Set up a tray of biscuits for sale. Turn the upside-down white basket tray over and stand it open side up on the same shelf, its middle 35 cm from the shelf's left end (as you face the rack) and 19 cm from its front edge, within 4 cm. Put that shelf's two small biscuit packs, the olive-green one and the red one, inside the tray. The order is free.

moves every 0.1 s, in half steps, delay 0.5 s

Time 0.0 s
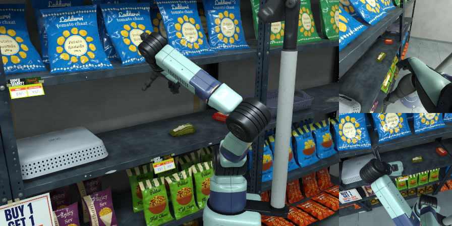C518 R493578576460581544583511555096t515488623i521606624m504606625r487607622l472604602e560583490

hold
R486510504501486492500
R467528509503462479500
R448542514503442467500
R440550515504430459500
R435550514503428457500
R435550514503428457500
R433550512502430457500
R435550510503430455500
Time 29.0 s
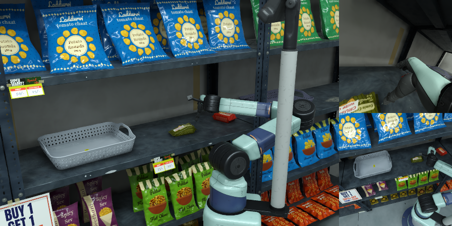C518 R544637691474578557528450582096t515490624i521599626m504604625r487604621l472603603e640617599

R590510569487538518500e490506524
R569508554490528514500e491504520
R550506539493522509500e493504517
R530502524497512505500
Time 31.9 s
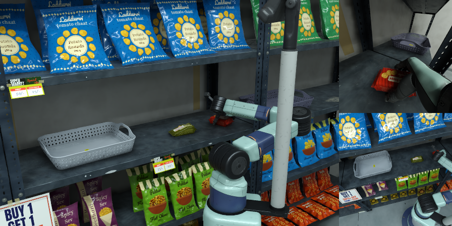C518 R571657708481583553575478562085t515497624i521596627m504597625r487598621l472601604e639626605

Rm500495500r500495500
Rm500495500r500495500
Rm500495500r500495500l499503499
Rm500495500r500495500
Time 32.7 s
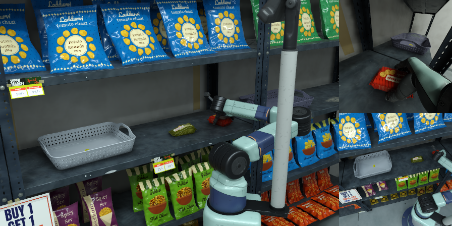C518 R571657708481583553575478562078t515498624i520595627m504588625r488591621l473597606e639626605

Rm500495500r500495500
Rm500495500r500495500
Rt500501500m500499500r500499500
Rt500507501i500498501r500507500
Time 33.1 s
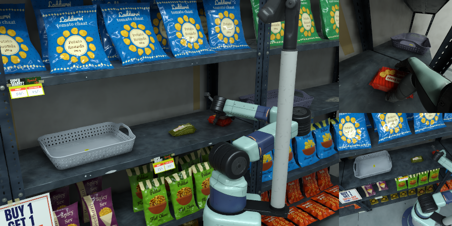C518 R571657708481583553575478562079t515498624i521602625m504582625r488585621l472600605e639626605

Rt500514501i500495501m500499499
Rt500517501i500493502m500496499
Rt500513500m500494498
Ri500496501m500490498r500499500
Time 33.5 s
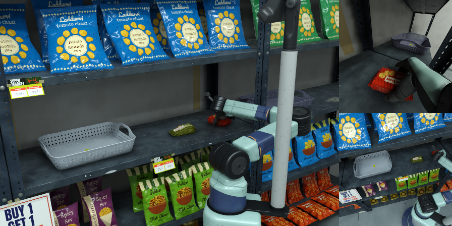C518 R571657708481583553575478562078t515498624i521603625m504577626r488579621l472600605e639626605

Rt499508500
Rt499509500m501489498
Ri500499500r500498500
Rt499510500
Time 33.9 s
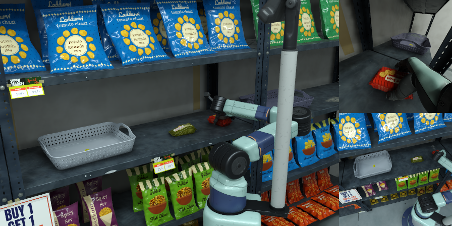C518 R571657708481583553575478562070t516505625i521597627m504581626r488586621l472600605e639626605

hold
hold
hold
hold
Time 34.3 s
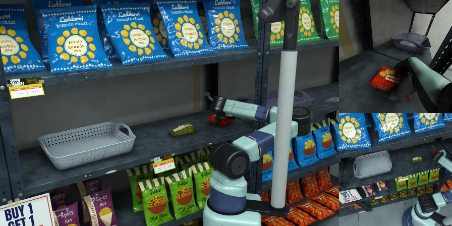C518 R571657708481583553575478562067t516505625i521594627m504579625r488585621l472600605e639626605

hold
R505470491500498500500
R507442483e507474477
R493420471500494500500e504464473
R470420464500488500500e497466482
R443424458500484500500e491464493
R426428455500480500500e486464502
R410436451500478500500e480466513
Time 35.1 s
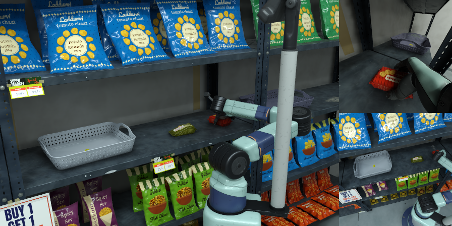C518 R572655708481583553575478562066t516505625i521593627m504579625r488583621l472600605e639624604

R399442449500476500500e475466520
R391454446500476500500e470468529
R384464445500476500500e465470534
R382476443498476500500e462474540
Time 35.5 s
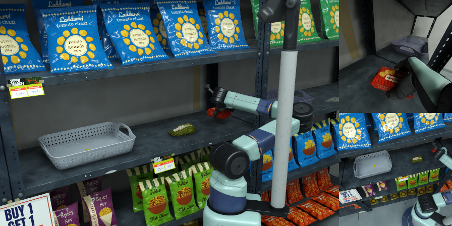C518 R565640701477583551570478568066t516505625i521593627m504579625r488583621l472600605e638618602

R378486442500474500500e456474545
R377492440500474500500e453476548
R375496438500474500500e447474551
R373498439498476500500e439474552
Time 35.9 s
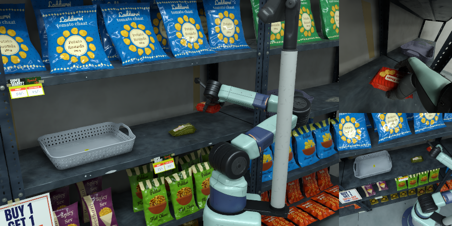C518 R549632693471583548561477576066t516505625i521593627m504579625r488583621l472600605e634612606

R373500439498476500500e434472555
R373500439500476500500e427472554
R375500438500474500500
R373500441500474502500
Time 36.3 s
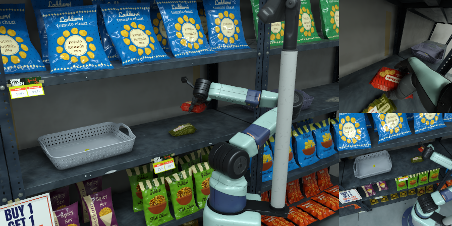C518 R529630683465583543550477584066t516505625i521593627m504579625r488583621l472600605e626608614

R373500441500474502500
R373500441500474500500e406476547
R373498439500474500500e401478544
R373498439500476500500e397482542
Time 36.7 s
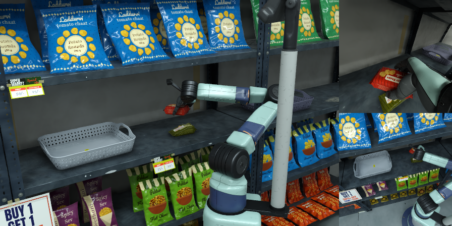C518 R505630672458583537536477591066t516505625i521593627m504579625r488583621l472600605e614603623

R373498439500476500500
R373500439500476500500
R373500441500474500500e394488524
R373500441500474502500e392494523
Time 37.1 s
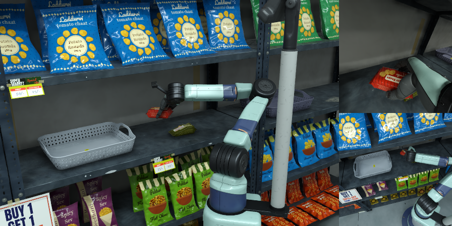C518 R486630663454583531524477595066t516505625i521593627m504579625r488583621l472600605e599598630

R373500441498474502500e392498521
R373498439498476502500e391500515
R375500440500476500500e388502509
R373500439500474500500e389506505
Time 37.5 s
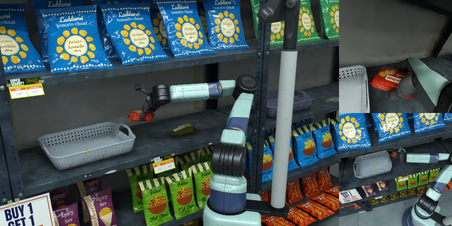C518 R464630652450583525510477597066t516505625i521593627m504579625r488583621l472600605e580595636

R373500441500474500500e389510501
R373500441500474500500e390512497
R375500440500476502500e392516492
R378506442500476502500e395520490
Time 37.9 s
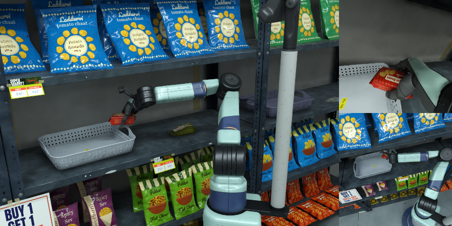C518 R440630641446583516494478597066t516505625i521593627m504579625r488583621l472600605e562594638

R382512443500476502500e399526489
R391526450500476500500t498510500m500491499e409532490
R404538454500478500500e420538492
R421554462500480500500
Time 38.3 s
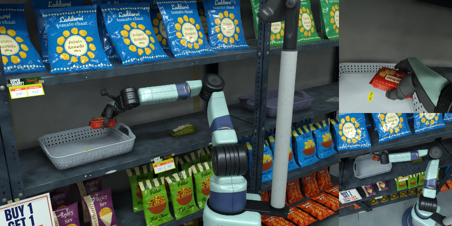C518 R422630632445583508482478596066t516505625i521593627m504579625r488583621l472600605e543596638

R437566469500484502500
R452576479500488502500
R465578485500492502500e469544507
R480578491e477542510
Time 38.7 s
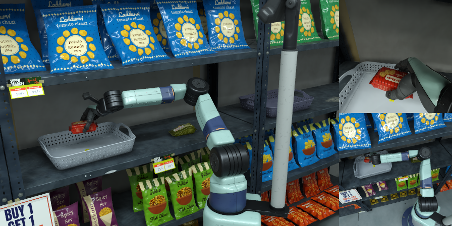C518 R402632622444583501469478592066t515505625i521593627m504580626r488583621l472600605e527601636

R491570495e485538510
R498552498500498500500
R500532500
hold
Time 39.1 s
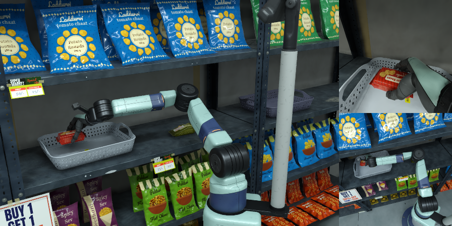C518 R391643617444583496460478589066t514505625i521593627m504580626r488583621l472600605e519608636

hold
R500500500
hold
hold
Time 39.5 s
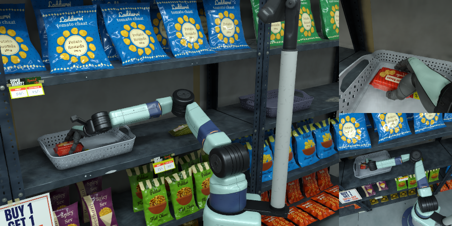C518 R389655616444583495459478588066t514505625i521593627m504580626r488583621l472600605e517613638

Rt500505500m500495499
Rt500499500m500499500
Rt500498500i500502500m500502500r500502500l500502499
Rt500496500i500504499m500504500r500505500l500503498
Rt500490500i500506499m500517499r500517500l500504498
Rt500487499i500507498m500524499r500519500
Rt501491499i500509498m500519499
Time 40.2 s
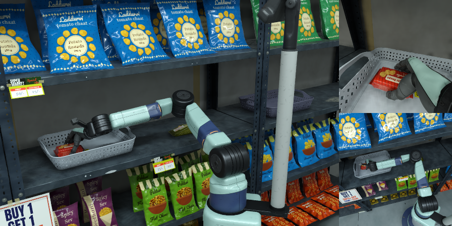C518 R389655616444583495459478588068t515504625i521593627m504580626r488583621l472600605e517613638

Ri500507498
Ri500503499r500502500l499500500
Rl500499500
hold
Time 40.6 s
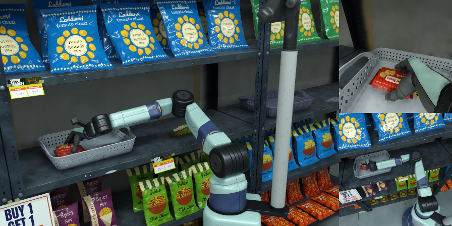C518 R389655616444583495459478588088t514493625i521597627m504596626r488599622l473603603e517613638

hold
R507482503
R517450507
R535420517500502500500e541460502
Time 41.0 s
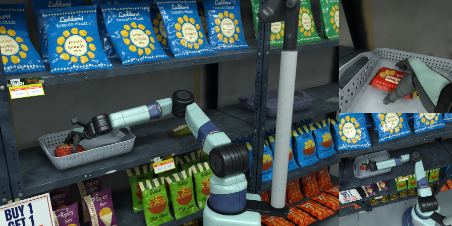C518 R389655616444583495459478588096t515490624i521604625m504605625r488605622l472602604e517613638

R550406523e557454503
R566410532500504498500e572456509
R578420536502504498500e584456509
R592436543502504498500e597462511
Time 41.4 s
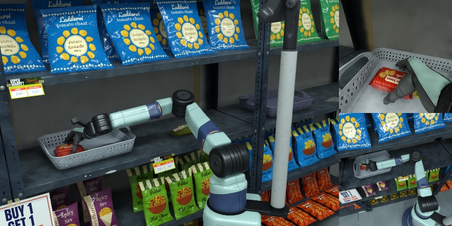C518 R390653617444583495459478588096t515490624i521604625m504605625r488605622l473600605e519611638

R605452549502504498500e609470514
R615468553501506496500e620480516
R622482556e627488513
R627492559501506496500e631498510
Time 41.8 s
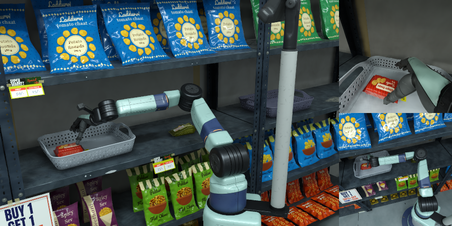C518 R400638621445583496460478589096t515490624i521604625m504605625r488605622l473600605e529604639

R629498561501506496500e636504505
R631498561501506496500e637512499
R631500561501506496500e639516493
R630500559e638522487
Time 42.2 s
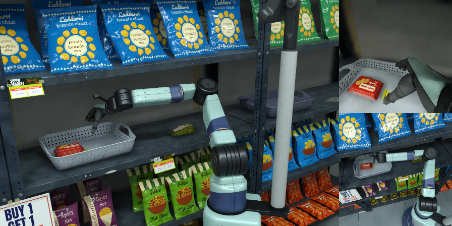C518 R418631630446584498462477590096t515490624i521604625m504605625r488605622l473600605e548600641

R630500559501506496500e636528479
R630500559e633534473
R631500561501506496500e631538468
R631500561501506496500e627542460
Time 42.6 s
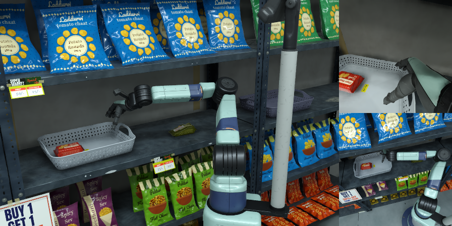C518 R440631640447585501465477591096t515490624i521604625m504605625r488605622l473600605e571601642

R631500561501506496500e621546455
R629502561502506498500e616550450
R627504559502506498500e609554445
R624510558502506498500e601556444
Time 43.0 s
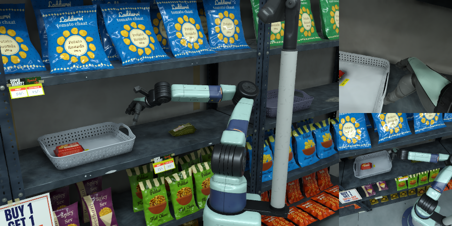C518 R465631651449586503468477592096t515490624i521604625m504605625r488605622l473600605e594606637

R622516556501506496500e590560444
R620524554
R615530553501504496500
R607534550501504496500
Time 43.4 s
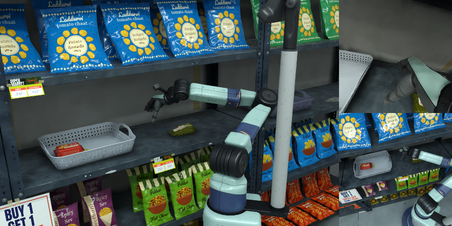C518 R487631661451587506471477593096t515490624i521604625m504605625r488605622l473600605e614614629

R596534544
R578530536502504498500e540546459
R559524527e528538469
R537516519e517524481
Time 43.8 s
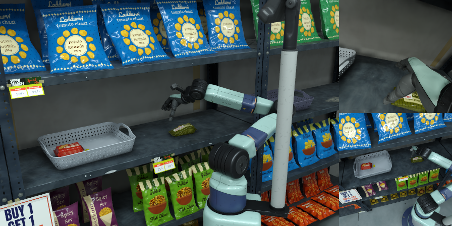C518 R507635670452588508472476593096t515490624i521604625m504605625r488605622l473600605e629625620

R522510511500502498500e509512491
hold
hold
hold
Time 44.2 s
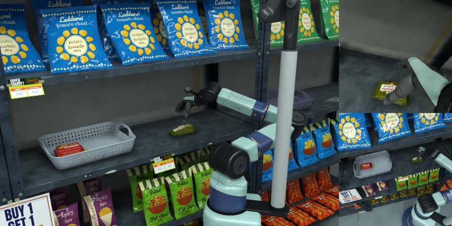C518 R519640676453588509474476594096t515490624i521604625m504605625r488605622l473600605e637633612

hold
R497528496500498500500t500506501i500494501m500495500r500495500l499499501
R495556495500496500500
R491578493i500495500m500495500r500495500
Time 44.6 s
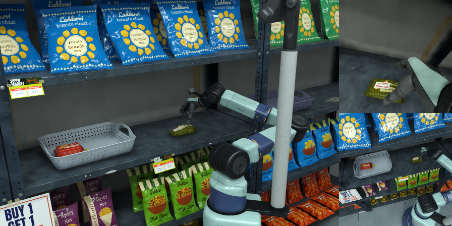C518 R522641677454588510475477594096t515490624i521604625m504605625r488605622l473600605e638635611

R487578492500496500500t500503500i500500499m500499500r500497500e504546501
R487560494t500509501i500497500m500498500
R489540496t499502500i500499500
R494520499t499498499i500501500
Ri500502500
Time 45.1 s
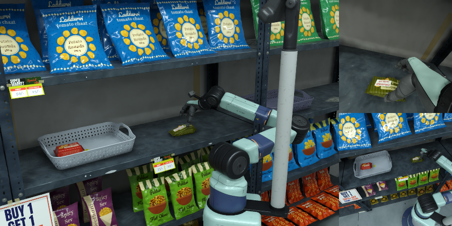C518 R520650676454588509473477593087t516496625i521597626m504600625r488600622l472598606e638638610

Ri500501500
Rt500499500
hold
hold
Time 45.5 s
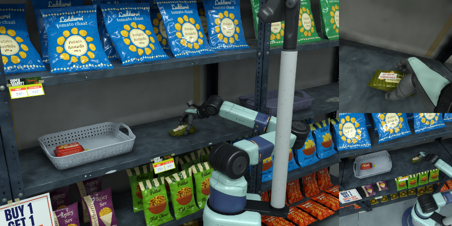C518 R519656676454588509472476593083t515499625i521596625m504598625r488598622l472598606e638643611

Rt500506500i500495500m500495500r500495500l500497501
hold
Rt500505500i500496500m500495500r500495500l500498501
Rt500505500i500496500m500495500r500495500l500494503
Rt500506500i500496500m500495500r500495500l500487503
Ri500496500m500495500r500495500l500502499
Rt500500501i500496500m500495500r500495500
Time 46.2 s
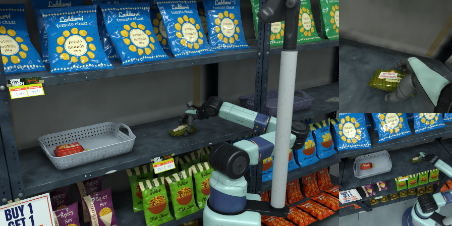C518 R519656676454588509472477593081t515499624i521595626m504596625r488596622l472597606e638643611

Rt500499500i500495500m500495500r500495500
Ri500501500m500495500r500495500
Rt500498500i500502500m500495500r500495500
Rt500501500i501500500m501500500l500503499
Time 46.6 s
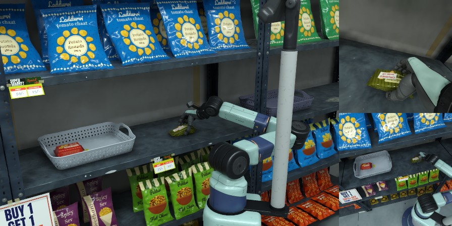C518 R519656676454588509472476593069t515505624i521589625m504589625r488589622l472588609e638643611

Rt500507500i500496500m501500500
Rt500513500i500492500m500498500
Rt500516500i499492500r500498500l500499500
Rm500496500
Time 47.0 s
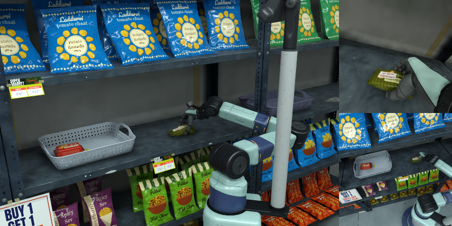C518 R519656676454588509472477593067t515504624i521587626m504584625r488583622l472597606e638643611

Rt500515499i500492499m500495499r500497500l500498501
Rl500498501
Ri500492500m500495499
Rr500497500
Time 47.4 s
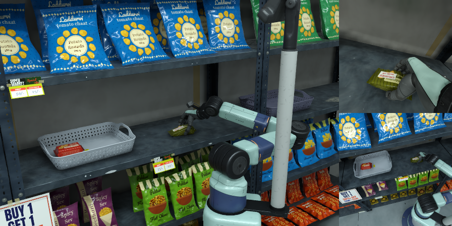C518 R519657676454588509472477593063t515506624i521585626m504584625r488582622l472599605e638643611

hold
R502494500
R508470501
R510442502
R493422497500498500500e489458510
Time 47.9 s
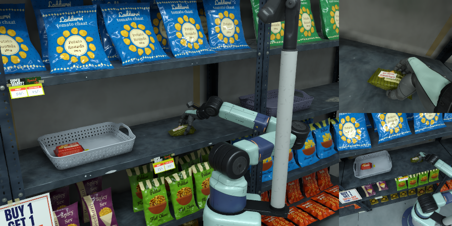C518 R519657676454588509472477593060t515508624i521584625m504582625r488581622l473595607e638643611

R468418487
R439424475500496500500
R422428469500496500500
R407436464500494500500
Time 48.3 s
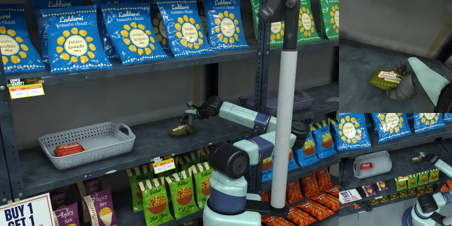C518 R519654676454588508472477593060t515508624i521584626m504582625r488581622l473594607e639641610

R394442458500494502500e430432559
R385454453500494502500e420434561
R381464452500494502500e412436560
R377476450500494500500e406436557
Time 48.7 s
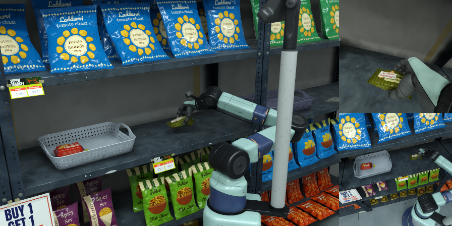C518 R514641674454588508471477593060t515508624i521584626m504582625r487581622l473594607e634631615

R373486449500494500500e397438554
R370492447500494500500e389442552
R371496449500494500500e384446546
R368498447500494500500e379450541
